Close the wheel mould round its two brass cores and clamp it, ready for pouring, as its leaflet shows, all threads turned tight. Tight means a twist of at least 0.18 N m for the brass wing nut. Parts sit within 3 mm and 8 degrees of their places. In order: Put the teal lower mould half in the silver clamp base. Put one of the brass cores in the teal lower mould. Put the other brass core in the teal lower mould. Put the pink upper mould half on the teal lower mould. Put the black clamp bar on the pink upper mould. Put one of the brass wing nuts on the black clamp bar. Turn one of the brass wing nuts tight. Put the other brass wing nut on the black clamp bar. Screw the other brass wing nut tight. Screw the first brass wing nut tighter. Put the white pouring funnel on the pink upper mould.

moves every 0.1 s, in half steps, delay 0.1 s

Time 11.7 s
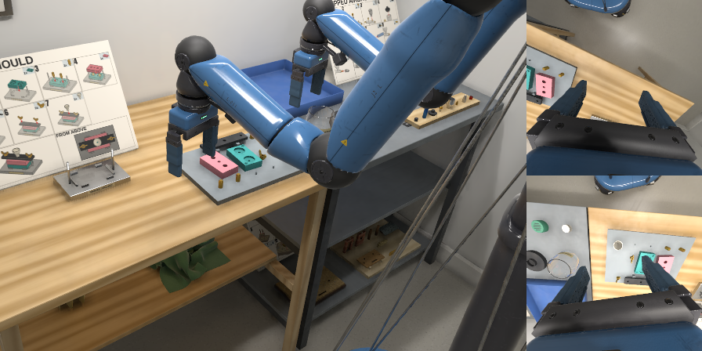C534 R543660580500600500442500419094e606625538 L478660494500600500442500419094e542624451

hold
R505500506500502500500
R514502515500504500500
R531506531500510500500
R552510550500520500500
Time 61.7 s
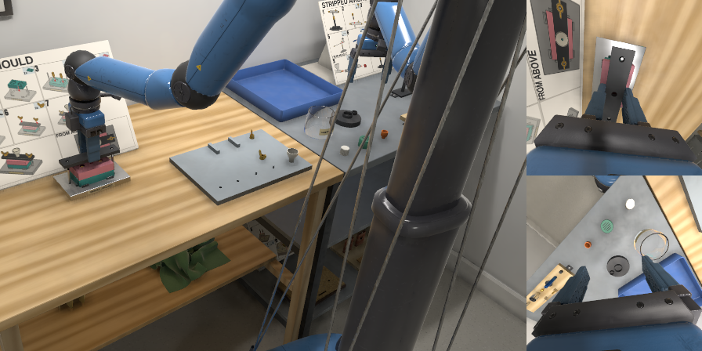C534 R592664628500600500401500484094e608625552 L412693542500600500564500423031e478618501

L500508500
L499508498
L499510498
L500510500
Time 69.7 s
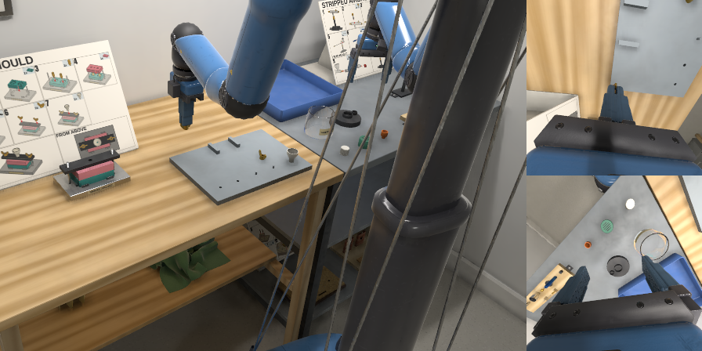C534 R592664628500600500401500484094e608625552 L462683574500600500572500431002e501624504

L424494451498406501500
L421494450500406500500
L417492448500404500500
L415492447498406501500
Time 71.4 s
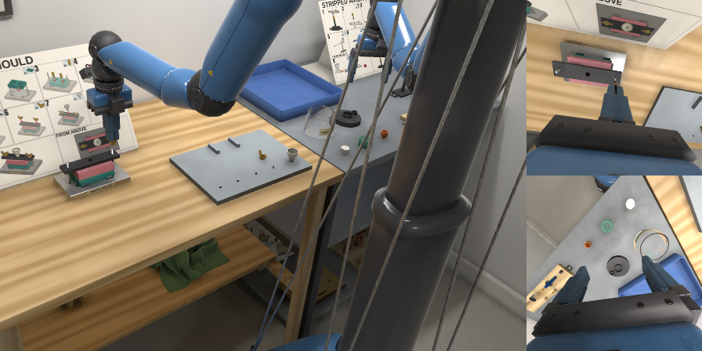C534 R592664628500600500401500484094e608625552 L424683550500600500578500562002e487621500

L496508506
L496508506
L499508503
L500510500
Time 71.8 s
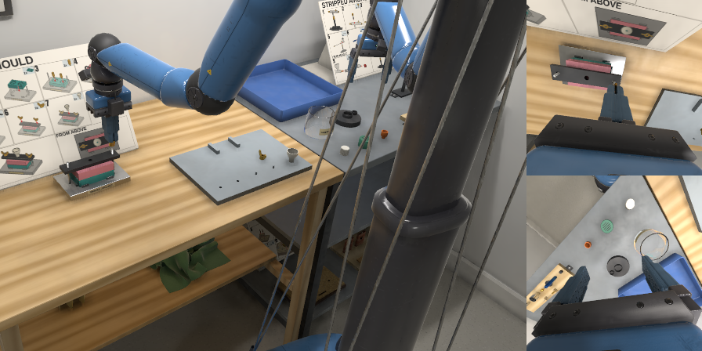C534 R592664628500600500401500484094e608625552 L423685551500600501578500563002e486621501

L502510499
L500508500
L500508500
L499508498
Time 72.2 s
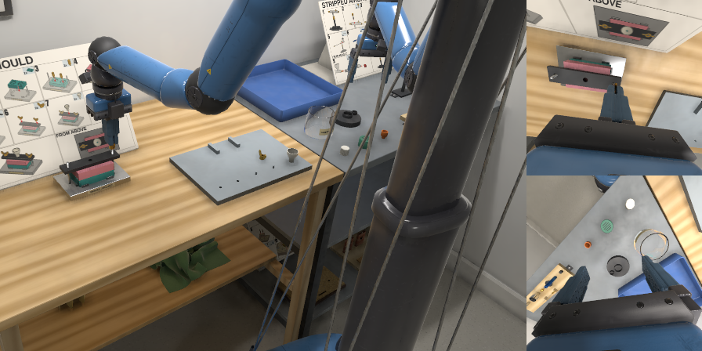C534 R592664628500600500401500484094e608625552 L423687551500600501578500563002e485621502

L499508498
L500508500
L500508500
L500508500
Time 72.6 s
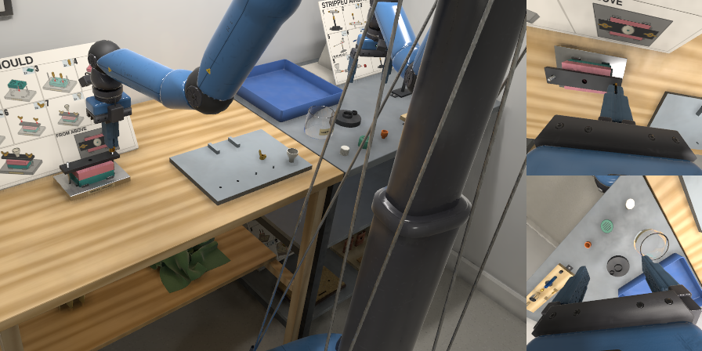C534 R592664628500600500401500484094e608625552 L423689551500600501578500563002e485620502

L500506500
L500502500
hold
hold
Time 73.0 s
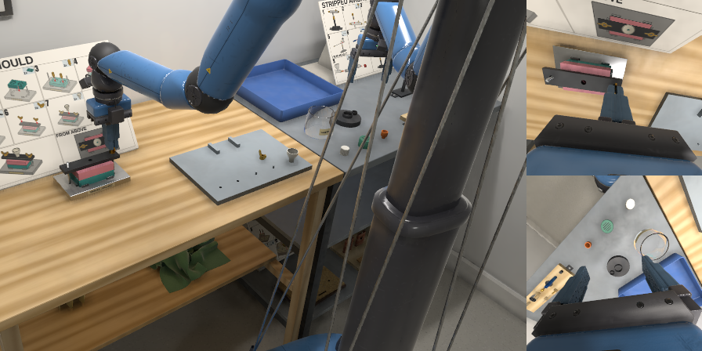C534 R592664628500600500401500484094e608625552 L423690551500600500578500563002e485620502

L500502500500546500500
L500502500500590500500
L500502500500606500500
L500502500500608500500
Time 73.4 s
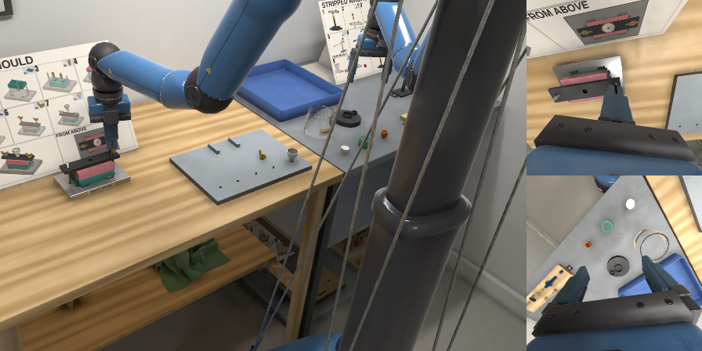C534 R592664628500600500401500484094e608625552 L423690551500600500599500514002e485620502

L500502500500608500500
L500502500500608500500
L500502500500608500500
L500502500500608500500
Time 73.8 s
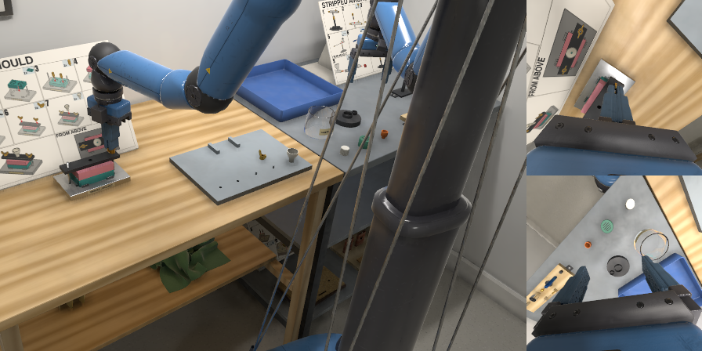C534 R592664628500600500401500484094e608625552 L423690551500600500578500437002e485620502

L502502499500608500500
L502502499500608500500
L502502499500608500500
L502502499500608500500
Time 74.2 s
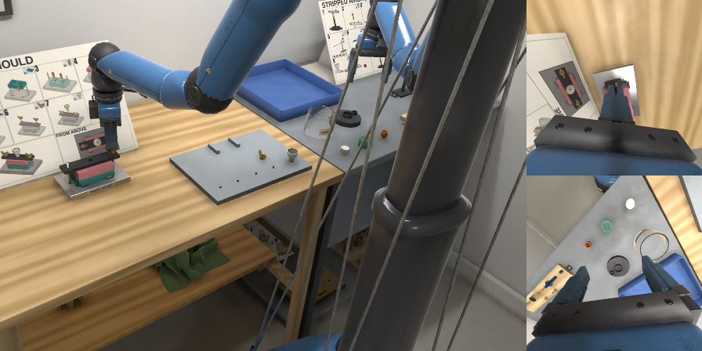C534 R592664628500600500401500484094e608625552 L423690551500600500507500400002e485620502

L502502499499606498500
L502502499498606501500
L502502499498608501500
L502502499499608498500
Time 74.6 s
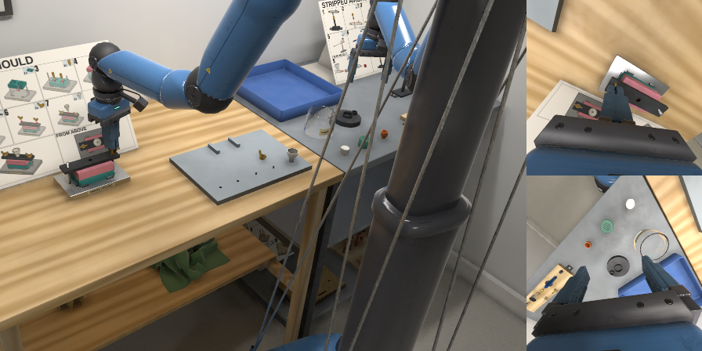C534 R592664628500600500401500484094e608625552 L423690551500600500432499427002e485620502

L502502499499606498500
L501502497500606500500
L501502497500606500500
L501502497498606501500
